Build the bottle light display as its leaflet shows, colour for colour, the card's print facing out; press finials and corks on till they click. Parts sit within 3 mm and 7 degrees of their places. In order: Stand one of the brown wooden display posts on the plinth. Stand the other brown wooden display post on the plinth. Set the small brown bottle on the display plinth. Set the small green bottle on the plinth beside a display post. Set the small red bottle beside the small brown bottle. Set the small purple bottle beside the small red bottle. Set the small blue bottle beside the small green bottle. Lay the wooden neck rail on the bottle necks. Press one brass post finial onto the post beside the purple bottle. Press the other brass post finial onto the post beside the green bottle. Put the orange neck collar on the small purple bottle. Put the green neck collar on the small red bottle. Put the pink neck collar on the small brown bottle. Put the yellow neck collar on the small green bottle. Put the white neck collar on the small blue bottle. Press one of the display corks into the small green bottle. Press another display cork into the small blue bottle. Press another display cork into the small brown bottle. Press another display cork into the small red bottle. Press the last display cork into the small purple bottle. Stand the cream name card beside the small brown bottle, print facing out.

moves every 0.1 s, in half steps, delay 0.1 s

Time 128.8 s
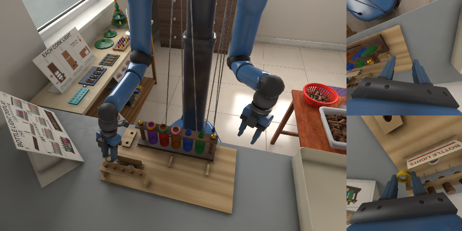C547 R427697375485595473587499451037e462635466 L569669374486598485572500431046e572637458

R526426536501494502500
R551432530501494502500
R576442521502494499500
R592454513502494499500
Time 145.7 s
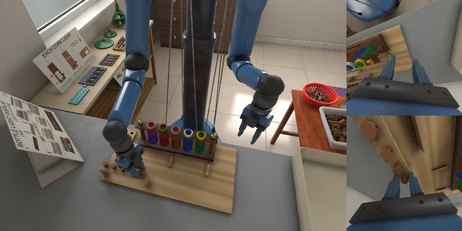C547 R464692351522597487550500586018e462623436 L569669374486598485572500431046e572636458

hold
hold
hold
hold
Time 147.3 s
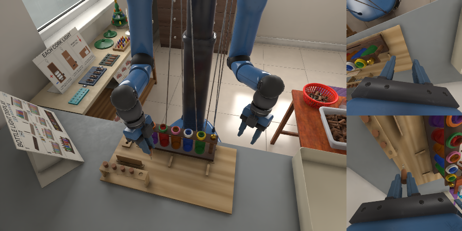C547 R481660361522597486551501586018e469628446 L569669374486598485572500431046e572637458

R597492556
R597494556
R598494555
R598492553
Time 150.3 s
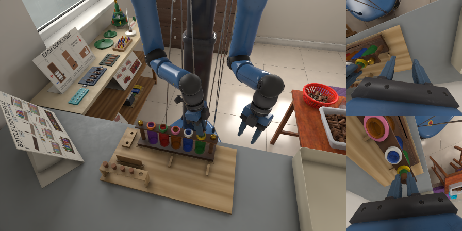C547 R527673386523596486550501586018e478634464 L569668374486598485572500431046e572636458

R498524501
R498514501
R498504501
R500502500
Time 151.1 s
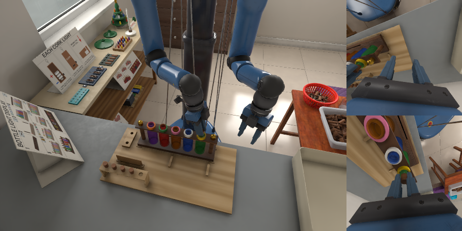C547 R527673386522597487550500586018e478634464 L569668374486598485572500431046e572637458

hold
hold
R500500500500500500510
R500500500500500500509
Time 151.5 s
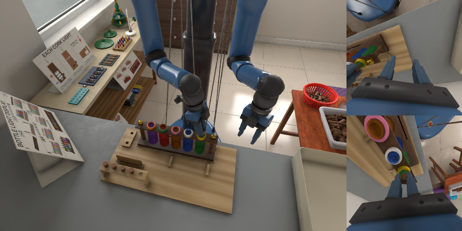C547 R527673386522597487550500586018e479634463 L569669374486598485572500431046e572637458

hold
hold
hold
hold
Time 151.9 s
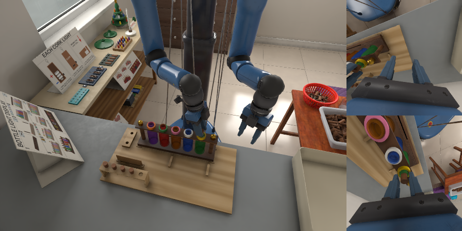C547 R527673386522597487550500586027e479634463 L569668374486598485572500431046e572637458

hold
hold
R497490504
R493480504500500500503
R482476500
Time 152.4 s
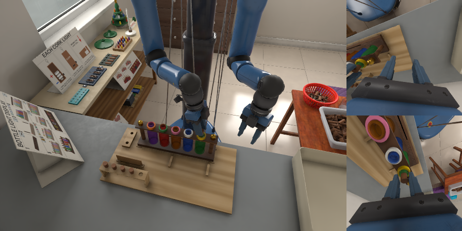C547 R526671386522597487550500586027e478634464 L569669374486598485572500431046e572637458

R469474496
R447470489
R425468481
R412476474
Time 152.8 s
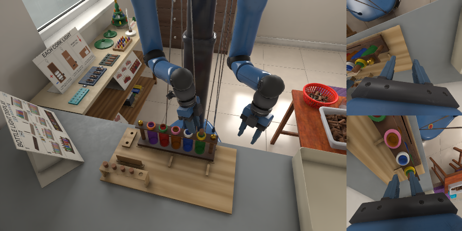C547 R514665384522597487550500586030e476634463 L569669374486598485572500431046e572637458

R406488468
R406506463
R409520460
R413528458
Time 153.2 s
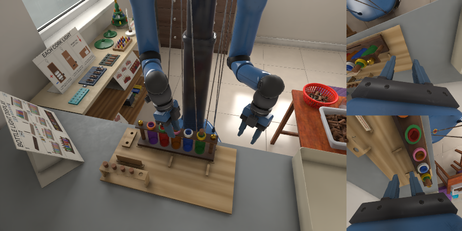C547 R494666376523597487550500586030e471633459 L569668374486598485572500431046e572637458

R413534455
R415540454
R418540455
R418542455
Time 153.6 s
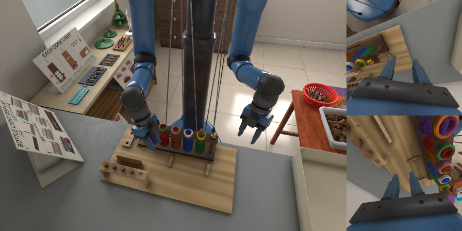C547 R475674366523597487550499587030e466631452 L569668374486598485572500431046e572637458

R418542455
R424538458
R434534464
R452526473
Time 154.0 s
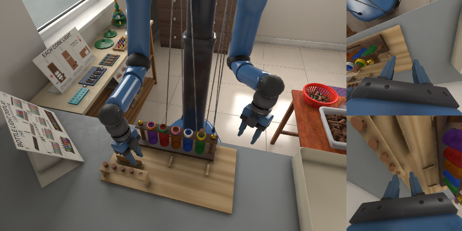C547 R458683357523597487550499587030e460627443 L569669374486598485572500431046e572637458

R468516483
R483510489
R492506493
R496504497
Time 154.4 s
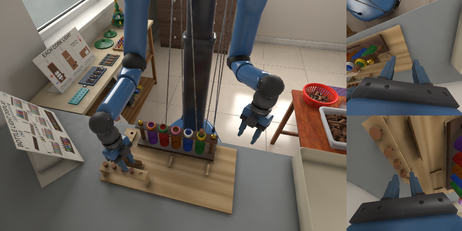C547 R454685354522597487550500587030e458625440 L569669374486598485572500431046e572637458

hold
hold
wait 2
R504514498
R505528497
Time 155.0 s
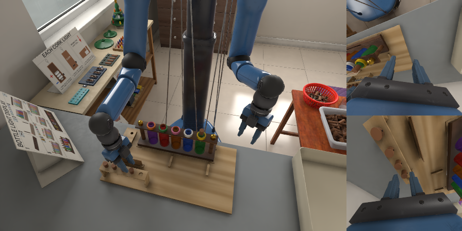C547 R453686354522597487550500586030e458624439 L569669374486598485572500431046e572637458

R504528495
R504522495500500500470
R505516497
R504510500
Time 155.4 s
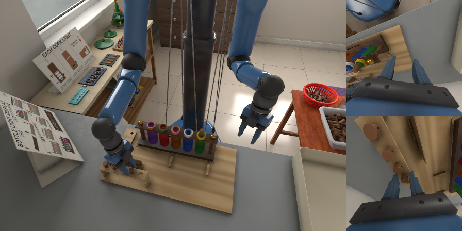C547 R455692353522597487550500586030e458623438 L569669374486598485572500431046e572637458

hold
hold
R500502500
hold
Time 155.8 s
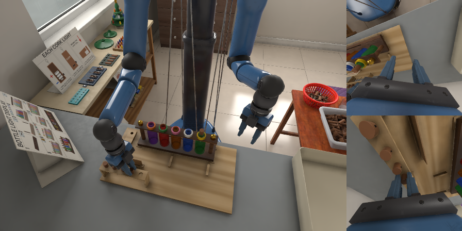C547 R455693353522597487550500586018e458623438 L569668374486598485572500431046e572637458

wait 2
R500484500
R500462500
R500438500
R501424502
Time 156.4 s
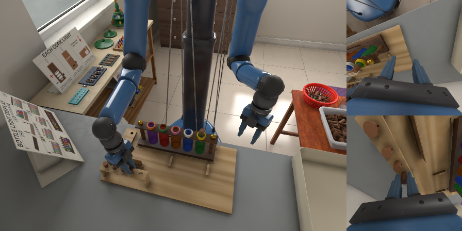C547 R455687353522597487550500586018e459624439 L569669374486598485572500431046e572637458

R504426503
R509434504
R522438511
R541440522
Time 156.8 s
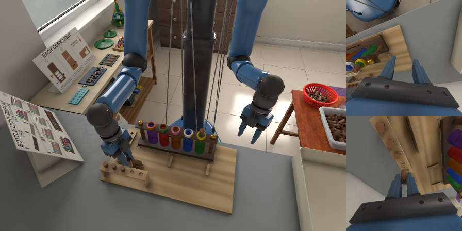C547 R456671354522597487550500586018e460625440 L569668374486598485572500431046e572637458

R563450535
R582460545
R593468549
R596472549
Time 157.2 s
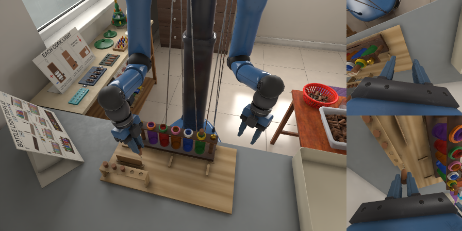C547 R471661362522597487550501586018e466629447 L569669374486598485572500431046e572637458

R595474552
R593476553
R591482558
R590490564
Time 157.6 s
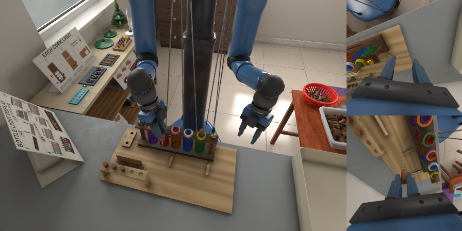C547 R492655373522597487550501586018e472632455 L569669374486598485572500431046e572637458

R583498565
R574504560
R557508545
R538510530
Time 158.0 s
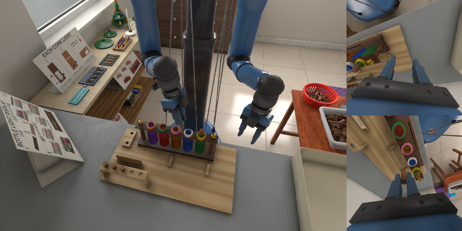C547 R509655387522597487550500586018e475634463 L569668374486598485572500431046e572637458

R520510517
R508508507
R504504503
hold
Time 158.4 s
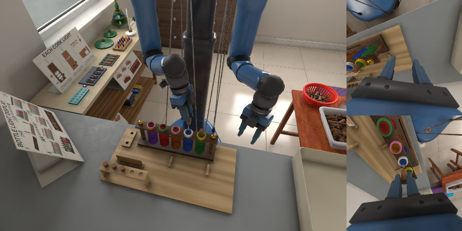C547 R513657390522597487550500586018e475634465 L569669374486598485572500431046e572637458

hold
R500500500
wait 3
R499504498
R498508496
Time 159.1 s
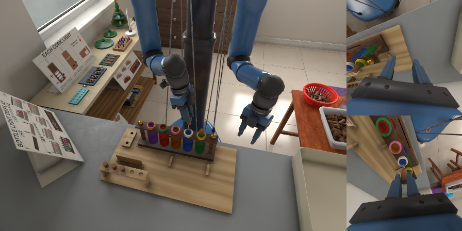C547 R513657390522597487550500586018e475634465 L569669374486598485572500431046e572637458

R499516498
R500524500
R500536500
R500542500
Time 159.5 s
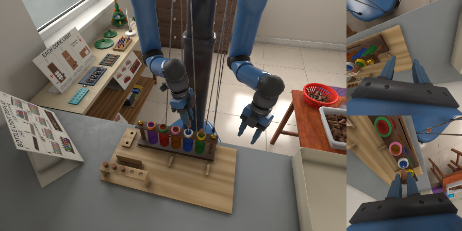C547 R513663390522597487550500586018e474635467 L569669374486598485572500431046e572637458

R498540501
R498530501
R500524500
R501524502
